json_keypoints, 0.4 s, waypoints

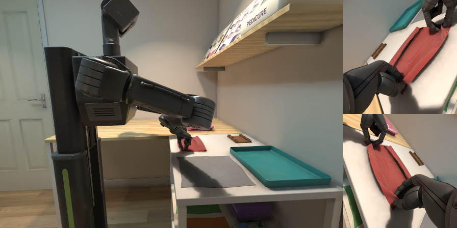R 345 159 13, 0 0 -100, 90 44 0, 3, tips 12 32 105, 20 52 105, 6 43 106, -8 34 55, -18 32 50. L 352 360 12, 0 0 -100, -94 34 0, 0, tips 14 -40 100, 19 -50 105, 4 -45 103, -8 -36 47, -18 -35 43. Base. Camera 249 -677 328, 4 99 -15, 100 -4 -2
{"right": {"points": [345.0, 158.3, 132.6, 334.5, 153.7, 12.6, 355.6, 164.0, 12.7], "thumb": [12.5, 31.9, 104.6], "index": [20.0, 52.5, 105.4], "middle": [5.8, 43.5, 105.6], "ring": [-8.1, 34.1, 55.5], "little": [-17.7, 32.4, 49.7]}, "left": {"points": [352.4, 360.3, 131.8, 342.9, 363.3, 11.8, 361.7, 356.4, 11.8], "thumb": [14.4, -39.9, 100.4], "index": [19.3, -49.8, 104.9], "middle": [4.4, -44.7, 102.8], "ring": [-8.1, -35.9, 47.4], "little": [-18.3, -35.4, 43.0]}, "base": [0.0, 0.0, 0.000]}

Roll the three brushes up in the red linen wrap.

{"right": {"points": [345.3, 157.6, 129.3, 335.4, 153.2, 9.3, 353.7, 162.0, 9.2], "thumb": [12.5, 40.2, 105.1], "index": [19.8, 52.2, 105.4], "middle": [5.7, 43.7, 105.6], "ring": [-8.2, 34.1, 55.5], "little": [-17.4, 32.3, 49.8]}, "left": {"points": [352.3, 360.9, 128.5, 342.1, 364.2, 8.6, 360.9, 357.4, 8.4], "thumb": [15.4, -53.9, 93.3], "index": [17.3, -36.8, 99.8], "middle": [4.4, -36.7, 98.8], "ring": [-8.2, -35.3, 47.2], "little": [-18.0, -35.4, 42.9]}, "base": [-0.1, -0.1, 0.000]}
